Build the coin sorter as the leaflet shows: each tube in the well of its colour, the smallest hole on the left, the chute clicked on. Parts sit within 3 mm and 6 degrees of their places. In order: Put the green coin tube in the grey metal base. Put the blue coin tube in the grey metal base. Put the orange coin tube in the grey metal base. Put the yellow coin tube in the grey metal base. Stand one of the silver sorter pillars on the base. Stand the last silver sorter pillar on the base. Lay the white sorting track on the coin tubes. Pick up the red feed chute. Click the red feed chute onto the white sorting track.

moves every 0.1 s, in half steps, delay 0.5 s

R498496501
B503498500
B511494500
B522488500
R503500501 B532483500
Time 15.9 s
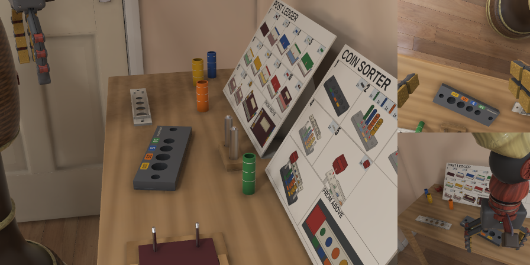C525 R423573474500600500456500590132e372426525

B538480500
B539480500
B535482500
B528485500
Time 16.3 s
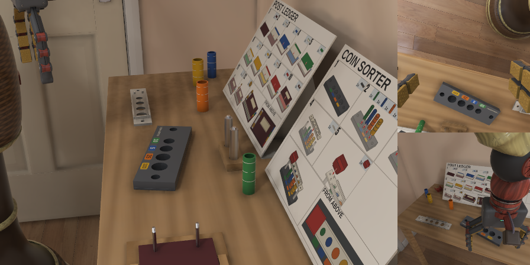C525 R425572474500600500456500590132e374426525

B518490500
hold
hold
hold
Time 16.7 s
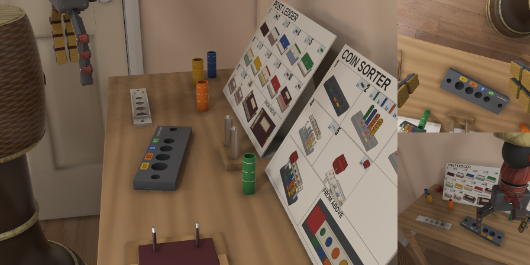C525 R443573473499600500456500590132e390427524

hold
hold
hold
hold
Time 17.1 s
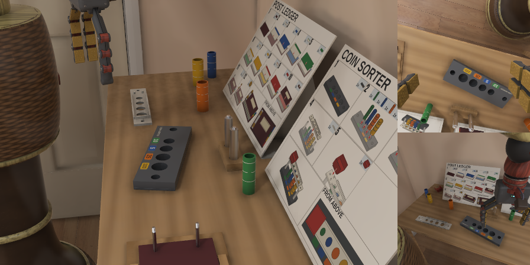C525 R450573473500600500456500590132e399426524

hold
R517492499500490500460
R545490496500480500460
R576500493500468500460
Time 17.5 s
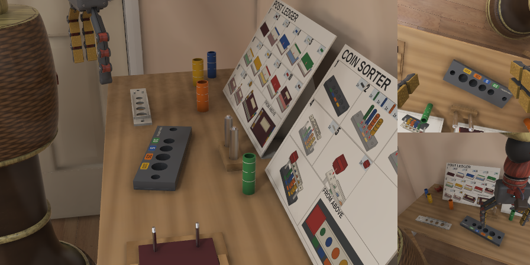C525 R450573473500600500456500590132e399426524

R595516490500462500500
R602530491499456498500
R602534491500456496460
R598536491500456496460
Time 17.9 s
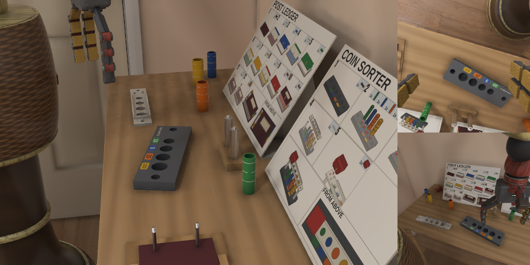C525 R452572473500600500452500588132e400427524

R597536489498458496460
R597540489499458498460
R598542491499458498460
R598546491500460496461
